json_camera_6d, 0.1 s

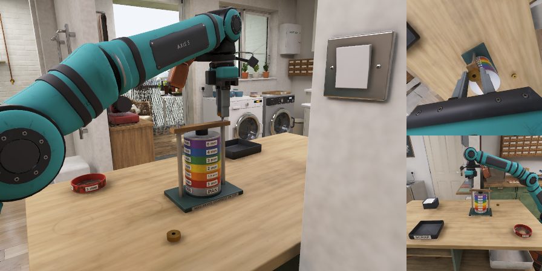R 55 -66 741, 3 97 23, 28 22 -94, 27. Base. Camera 342, -2 -97 -23
{"arm": {"position": [0.055, -0.066, 0.741], "rotation": [0.959, -0.091, 0.268, 0.281, 0.216, -0.935], "gripper": 0.027}, "base": [0.000, 0.000, 0.000]}

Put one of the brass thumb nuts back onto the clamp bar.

{"arm": {"position": [0.055, -0.063, 0.741], "rotation": [0.959, -0.091, 0.268, 0.281, 0.216, -0.935], "gripper": 0.000}, "base": [0.000, 0.000, 0.000]}
